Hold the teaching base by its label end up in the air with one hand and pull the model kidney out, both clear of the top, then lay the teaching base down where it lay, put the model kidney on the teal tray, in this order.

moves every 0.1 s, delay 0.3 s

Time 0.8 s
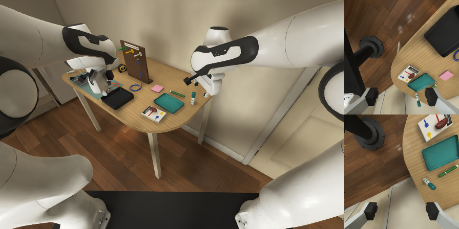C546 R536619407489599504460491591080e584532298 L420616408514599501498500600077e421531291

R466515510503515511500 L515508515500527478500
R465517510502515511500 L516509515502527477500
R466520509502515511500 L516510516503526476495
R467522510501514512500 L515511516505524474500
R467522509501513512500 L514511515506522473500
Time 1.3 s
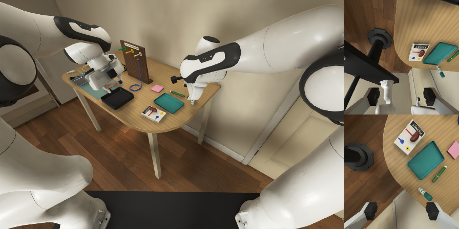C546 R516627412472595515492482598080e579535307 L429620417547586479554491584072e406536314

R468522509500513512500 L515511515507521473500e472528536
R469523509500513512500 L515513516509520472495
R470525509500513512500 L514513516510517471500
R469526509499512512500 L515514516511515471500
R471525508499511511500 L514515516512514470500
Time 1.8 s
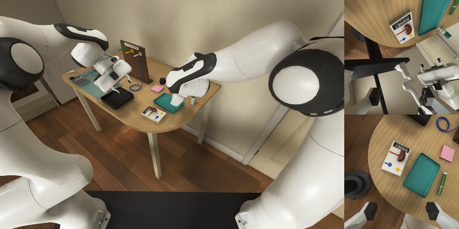C546 R499639418457587525522484596080e571541319 L438627425571560462570449550062e392550335

R473524508499510511500 L514516516512512469496
R476522507499509510500 L514516515512509469500
R479520506499508509500 L514515515513507469500
R483516505499506508500 L512514513512505473500
R487513504499504506500 L510512512509503478500
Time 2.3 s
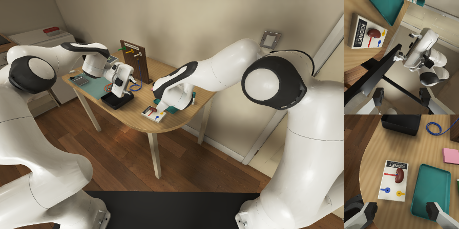C546 R483652422446578532544493589080e565553333 L446635434584525451537409517058e382575352

R492508503499503504500 L508507508506502484500
R493505502500502503500 L504505504503501491497
R497503501 L502502502501500496497
L502501501500500499497
L500501500500500500497
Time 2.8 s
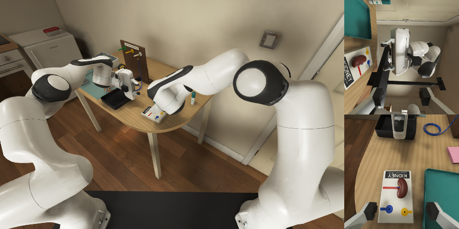C546 R477658424442573536552500585080e565561341 L450640439585502448502400500058e382593359

L499500500500500500497
R500500500499500500500
hold
hold
hold
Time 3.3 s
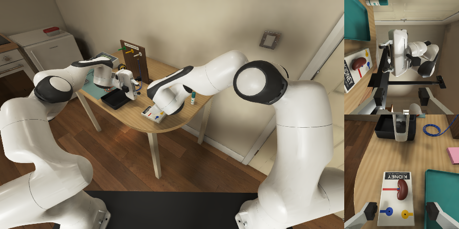C546 R476659424441572536552500585080e566563343 L451640439585500448500400499055e382596360

R499501501500500500470
R495508503
R492517506
R489523508
R488523510501500500500
R489520507
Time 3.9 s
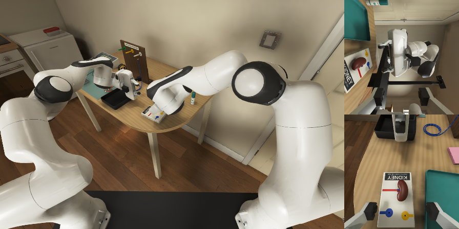C546 R475660425441573536552500585080e564564343 L451640439585500448500400500055e382596360

R493516505
R495510503
R496507502 L500500500
R498503501
hold
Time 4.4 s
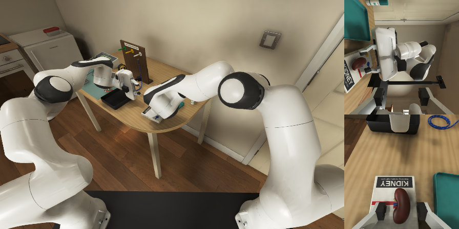C546 R470672429442573536552500585050e558575348 L451640439585500448500400500055e382596360

hold
R500500499500500500460
R500500499500500500460
R500500500500500500460
hold
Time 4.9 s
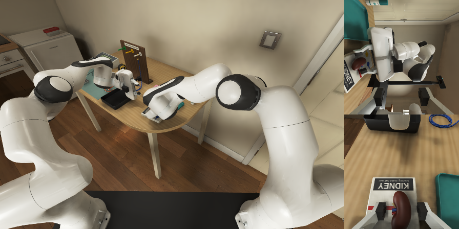C546 R469673429441573536552500585050e558576348 L451640439585500448500400500055e382596360

R500500500500500500462
hold
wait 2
R500496500
R500491500
R499482500
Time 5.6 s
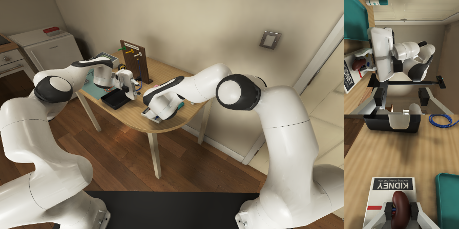C546 R469673429442573536552500585027e558576348 L451640439585500448500400500055e382596360

R500475500
R501467500
R501463500e493474477
R500460500e492474473
R500459500e494476474
